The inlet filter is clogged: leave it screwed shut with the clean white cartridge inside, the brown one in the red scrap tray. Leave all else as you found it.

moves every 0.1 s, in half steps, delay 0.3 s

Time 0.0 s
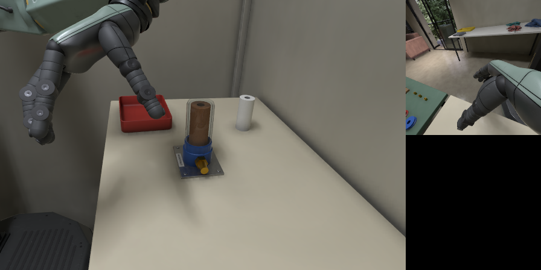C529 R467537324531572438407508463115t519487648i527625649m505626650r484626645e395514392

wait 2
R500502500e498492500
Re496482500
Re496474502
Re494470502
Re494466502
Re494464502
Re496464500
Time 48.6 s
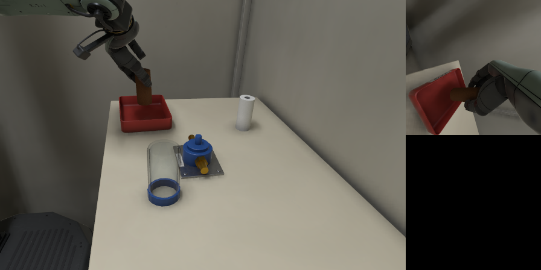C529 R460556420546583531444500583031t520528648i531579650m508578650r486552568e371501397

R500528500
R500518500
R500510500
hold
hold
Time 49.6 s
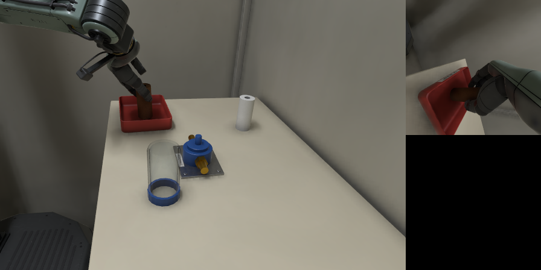C529 R460566420546583531444500583032t519527648i531579650m508578650r486552568e371501396

R500500500500504500500t501500500i500501500m500501500
R496492498500502500500t500497500i500503500m500503500
R490482494t501493500i499510500m500509500r500499503
R482464488t500491500i500512500m500513500r500499506
R478452484t500490500i500512500m500513500r500499506
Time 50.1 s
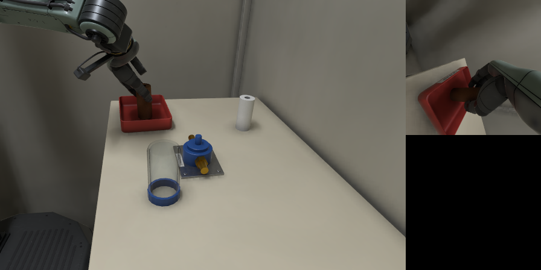C529 R460565420547583530447500585036t519525649i531581650m508580650r486552568e370501397

R502446484500510500500t500490500i500510500m500511500r500499506
R536450488500524500500t500492500i500508500m500508499r500498505
R572470499500536500500t500496500r500498505
R598488507502542498500t501500500
R608494509502544498500t500502500m500501500
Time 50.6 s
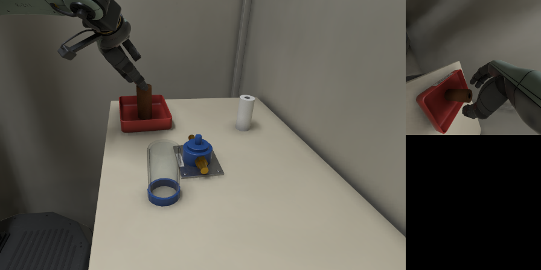C529 R459554417549583527452500588066t519512649i531597650m508597650r487550575e366501397

R610496511500546498500r500500501
R612496511500546496500
R612494511500546496500
R610494509500546496500
R608498509500544496500
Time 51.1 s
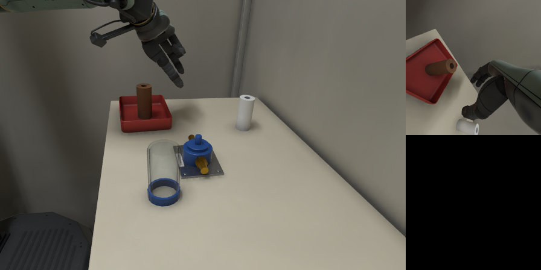C529 R486551418556583505491500600070t519512649i531601650m508601650r487548580e375501396

R600506507500538496500
R584514503498528496500
R556518499498516496500
R530518496500506496500
R512512496
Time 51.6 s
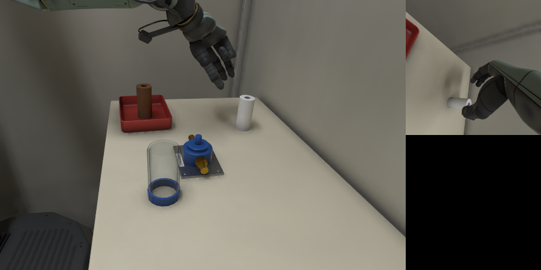C529 R515551419554582483530500595070t519512649i531601650m508601650r487548580e392498397

hold
hold
hold
hold
hold
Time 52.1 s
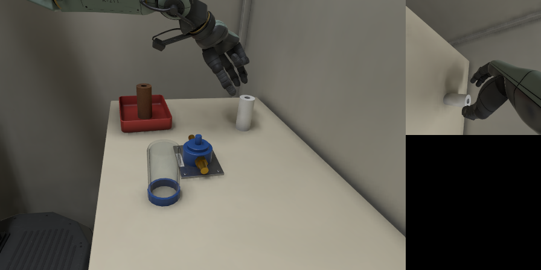C529 R522554418555581480534500594070t519512649i531601650m508601650r487548580e398496398

hold
R502508496t500504500i500497500m500497500
R508518492t500505500i500495500m500495500
R518532488t500505500
R526540488t500504500i500495500m500495500
R526542488t500504500i500495500m500495500
R522534490t500504500i500495500m500495500
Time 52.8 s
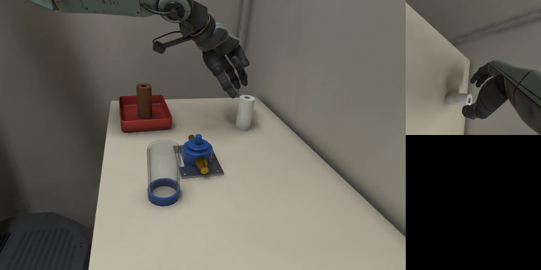C529 R522556417555581480534500594065t519514649i531598650m508598650r487548580e399496398

R514522494t500504500i500494500m500495500
R508512498t500504500i500494500m500495500
R504504500500502500500t500504500i500494500m500495500
Rt500504500i500494500m500495500
Rt500504500i500494500m500495500
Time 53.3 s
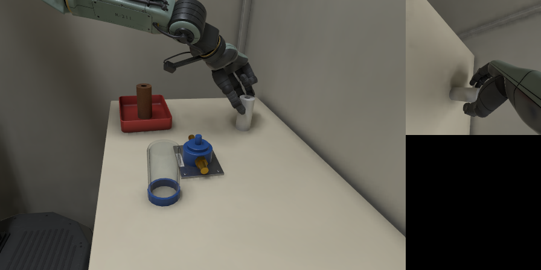C529 R528566415555581480534500594051t520520649i531590650m508591650r487548580e408492397

Rt500504500i500494500m500495500
Rt500504500i500494500m500495500
Rt500505500i500499500m500495500
Rt499500500m500495500
Rt500505499i500496499m500499499
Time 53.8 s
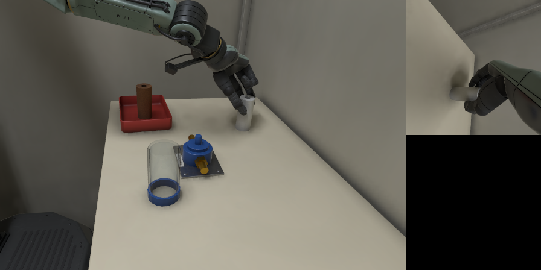C529 R529567415555581480535500594037t520526649i531581650m508583650r487548580e409492397

R500498500500502500500t501512497i499491498m500496498r500500497
R500488500t501516497i499491498m500495498r500500496
R500470500
R498446498t501515497i499491498m500494498r500500496
R496426494m500493498
R484420478t502516497r500500497
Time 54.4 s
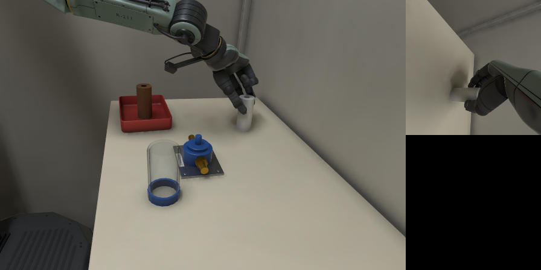C529 R529566415554581479536500593033t520528649i531579650m508580650r487548577e408492397

R470424458500504502500t502518496i498490497m499492497r500501497
R453448433500506502500t502520496i498489497m499491497r500501497
R441474417500508500500r500501497
R433494409500508500500t502520495r500501497
R433500405498508500500
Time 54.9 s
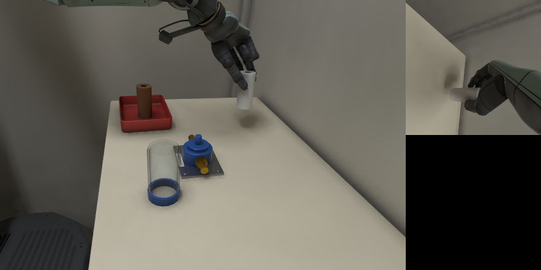C529 R525547410554581479537500593032t519528649i531578650m508580650r487549572e401495396

R433502405498508500500
R435504409500508502500r500502499
R445512423500508502500
R459522442
R476526466
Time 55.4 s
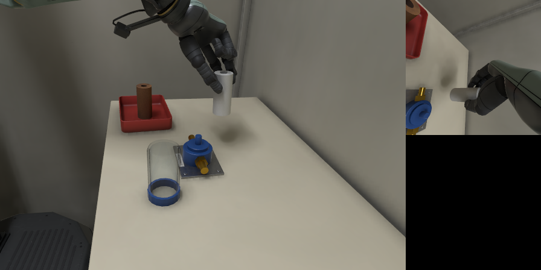C529 R508543385553581475543499590031t519528649i531578650m508580650r487550568e385499392

R492522488
R500512498
R500504502498502500500
hold
hold
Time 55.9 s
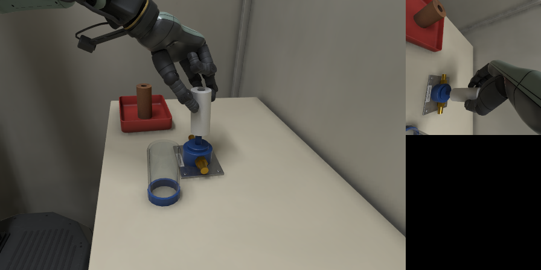C529 R498548372552581474546499589031t519528649i531578650m508580650r487552568e379500392

hold
hold
hold
hold
R498502502
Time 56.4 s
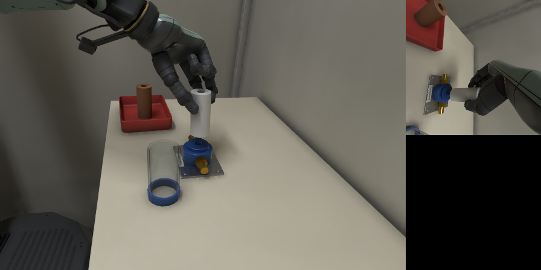C529 R498549372552581473547500588031t519528649i531578650m508580650r487552568e379500392

R498504504
R496506504
R498510502
R498514500
R500516500
R500516500
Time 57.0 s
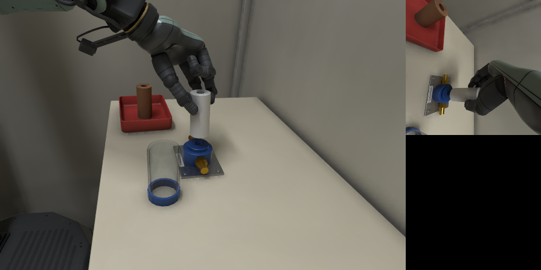C529 R498550373552581473547500588031t519528649i531578650m508580650r487552568e378500392

R500516500
R500516500
R500512500
R500508500
hold
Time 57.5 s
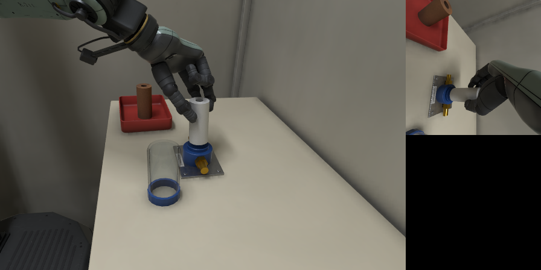C529 R498554373552581473547500588031t519528649i531578650m508580650r487552568e378500392

hold
Rt502515497i499491498m500493498
R498504502500502502500t501505499i500497499m500498499
R498504502500504502500t500499500i500501500m500501500
R498504500500504500500
R500504500i500501500m500501500
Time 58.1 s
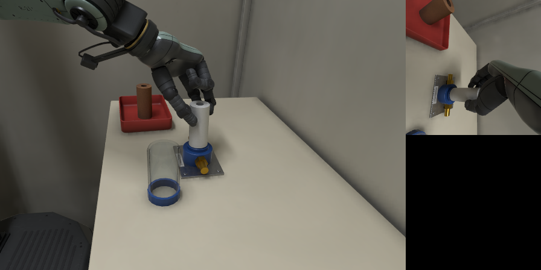C529 R498556373552581473547500588032t519528649i531578650m508580650r487552568e379500392

R500500502500502500500t501500500i500501500m500501500
R496492504t501498500i500503500m500503500
R488484506t501494500i500509500m500508500r500498503
R478468510t500491500i500512500m500510500r500497507
R472454510500500502500t500490500i500513500m500511500r500497508
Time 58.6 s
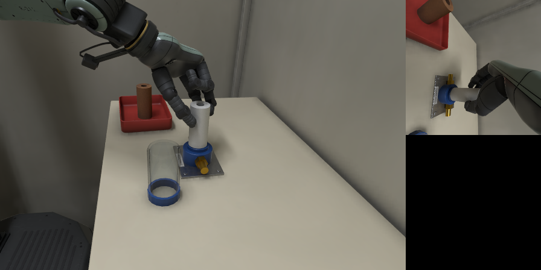C529 R498556373551581471549500587036t519526649i531580650m508582650r487552568e378501393

R470450492504506514500t500490500i500511500m500510500r500498507
R472454464508516528500t500490500i500510500m501510500r500499505
R485468430512526540500t500492500i500508500m501509500
R493486406515534550500t500496500r500500502
R499492394519538552500t500499500
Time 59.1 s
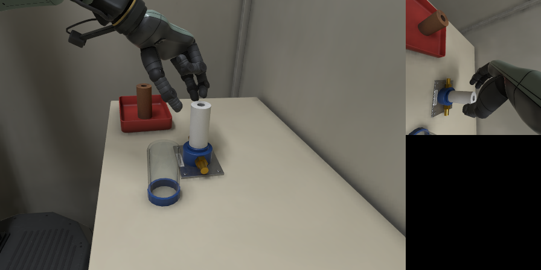C529 R491547374547584471551501586061t519515649i531595650m508595650r487549576e374501394

R499496396521538550500t500501500
R495512414520532540500
R495528438514524530500
R496530466508514516500
R500522490
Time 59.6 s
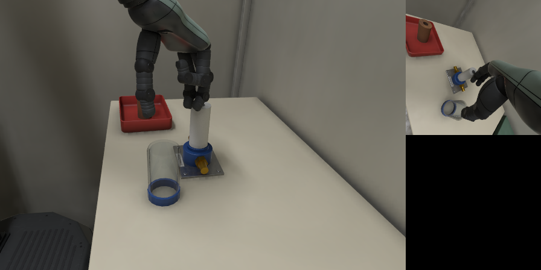C529 R487543350500598479571515569076t519508649i531603650m509604650r487548579e395495380

R500514500498500500500
hold
hold
R498506500t500501500m500498500
R496518502t500504500i500497500m500495500
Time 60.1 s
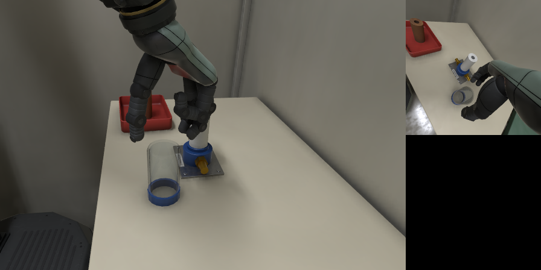C529 R485549342484598487576521562076t519509649i531603650m509604650r487548579e403491373

R494534502
R496546502t500504500
R498548502t500501500i500501500
R500544500t500507499i499497499m500496499r500500499
R500530500t500501500i500498500m500499500r500500501
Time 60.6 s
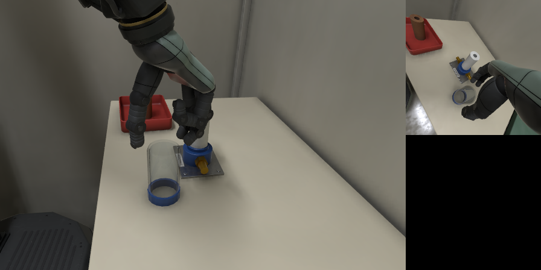C529 R485554342484598487576521562070t519511649i531601650m509600650r487548579e402492374

R500516500t500505500i500498500m500498500r500501500
R500508500t500497500m500502500r500500501
Rt500498500
hold
hold
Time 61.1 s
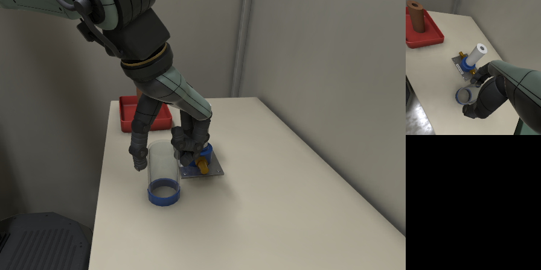C529 R484564342483598487576521562063t519516649i531599650m509597650r487548580e402492374

R498500500500498500500t500502500i500498500m500498500
Rt500505500i500495500m500495500
R500500500500498500500
R500500500500496500500t500505500i500495500m500495500
Rt500504500i500494500m500495500
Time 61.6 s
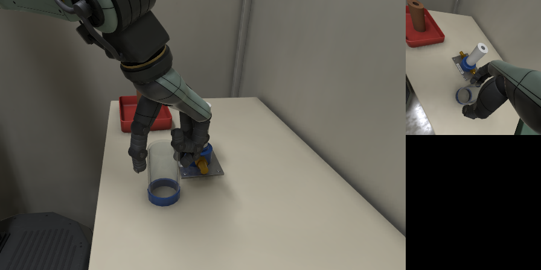C529 R484564342484598486575521562064t519515649i531598650m509598650r487548580e402492374

R500500500500496500500t500504500i500494500m500495500
Rt500501500i500499500m499500500
R500496500500498500500t501510499i499496499m499497499r500500498
R500484500500496500500t501520497i499492498m499492498r500500496
R500468500500492500500t502526495i499487498m500488497
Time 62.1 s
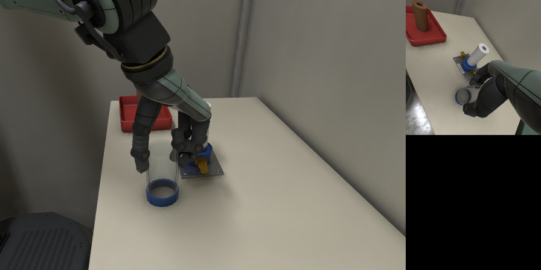C529 R484564342484598486573521565053t519519649i531591650m509592650r487548580e403491373

R500444502500486500500i499487498r500500496
R500420502500480500500t502525495i499485498m500486497r500500497
R500406502500476500500r500500497
R500402504502474502500r500501497
R506404514502470502500i498486497r500501497
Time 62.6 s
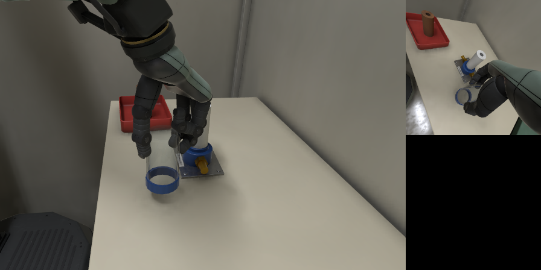C529 R484555342486598484567521571050t520522648i531591650m508592650r487548575e403491373

R516408530500466502500
R527428554500464502500t502526494r500501497
R537450574502464502500
R543476587502464502500
R547492589500468502500r500501498
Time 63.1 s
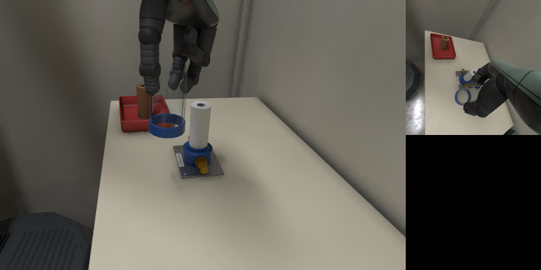C529 R487529347492598481545521587050t519521649i531590650m508591650r487549571e409488371

R539504580500474502500
R531510562502480500500
R518516534502488498500
R506516510
hold
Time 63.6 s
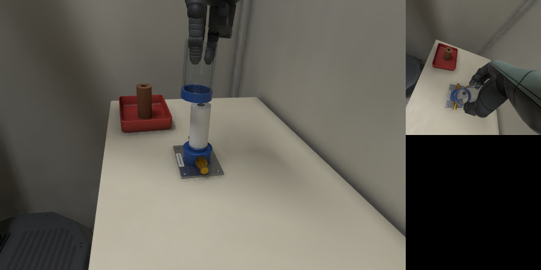C529 R498525369496598479517521596050t519522648i531590650m508591650r487551567e421483378

R498502500
R500500500500502500500
hold
hold
hold
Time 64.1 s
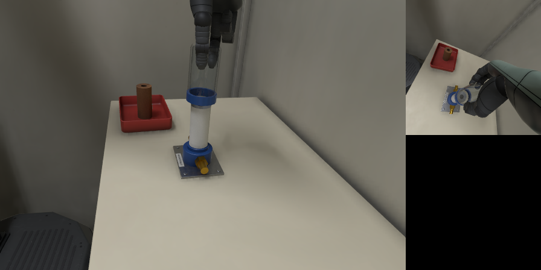C529 R499528372497598480514521597050t519522648i531590650m508591650r487551567e422483379

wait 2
R500502500502500498500
R500506500
R500514498502498498500
R500522498502496496500
R498530500502480498500
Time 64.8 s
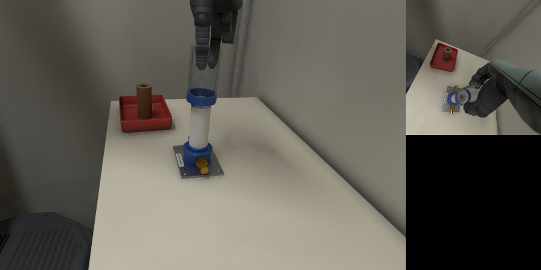C529 R499528372497598480515520597050t519522648i531590650m508591650r487551567e422483379

R498536500500460500500
R498540500500446500500
R498542502500438500500
R498544500500438500500
R498542500500442500500
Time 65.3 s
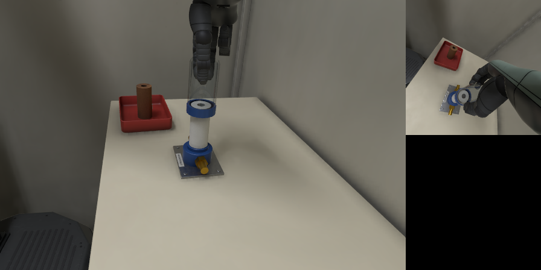C529 R499535372502598481499519598050t519522648i531590650m508591650r487551567e423482379

R498538500500448500500
R498534500500456500500
R498526500500470500500
R498516500500482498500
R498506500498490498500
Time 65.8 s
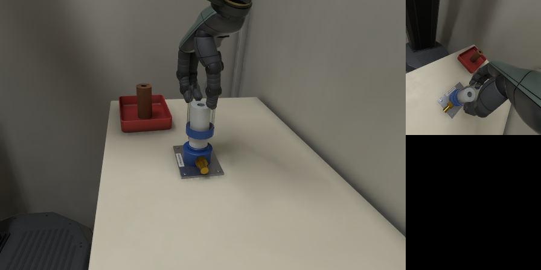C529 R499547372511598486447518583050t519522648i531590650m508591650r487551567e431476380

hold
hold
hold
R502502500
R502504498
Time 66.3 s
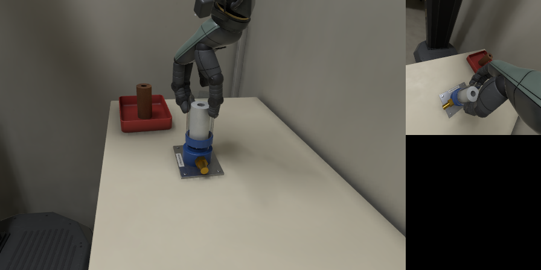C529 R499552372515598487434519572050t519522648i531590650m508591650r487551567e433474381

R500508498
R498512500500504500500
R500510502500522500500
R504504504500544500500
R504504504500564500500
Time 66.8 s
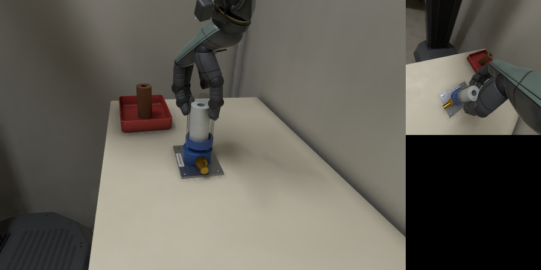C529 R499553372514598487434519573050t519522648i531590650m508591650r487551567e434474380

R504504504500576498500
R504504502500580498500
R504504500502580498500t500526495m500487496r500501500
R506504498502582498500
R508504498500582500500
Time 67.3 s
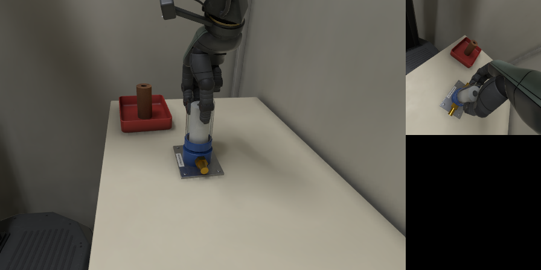C529 R499554372506598482480519596050t520521648i531590650m508591650r487551567e427479379

R508504498500582500500
R508504498500580498500
R506504498498578498500
R506504498498576498500
R504504498500574498500
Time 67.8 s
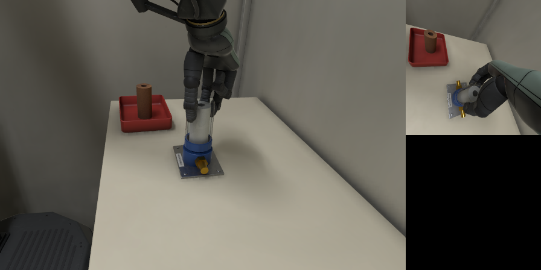C529 R499554372491598484552519583050t520521649i531589650m509590649r487552567e414488381

R504502496500572498500
R504504496500568498500
R502504496498566498500
R502502496498566500500
R502504496500568500500
